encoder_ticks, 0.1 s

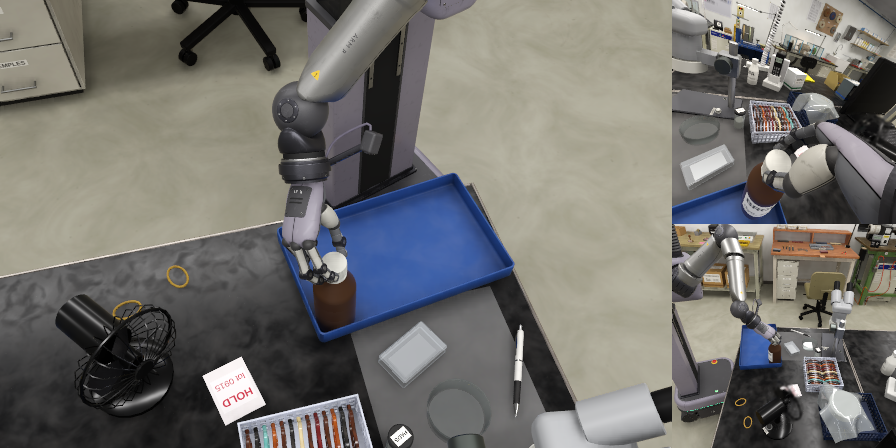R joints 134 2 -56 124 -54 47 103, 409 -436 155, 42 25 -87, 50 -87 0, 25, tips 13 20 104, 21 57 105, 5 59 105, -8 34 52. Torso joints 693. Camera 781 -684 880, -48 32 -82, 55 84 1
3578,2065,1413,3462,1430,2587,3215,25,13,20,104,21,57,105,5,59,105,-8,34,52,693

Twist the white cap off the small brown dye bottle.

3578,2065,1412,3462,1430,2588,3215,10,17,55,89,18,40,99,5,40,98,-8,34,51,693
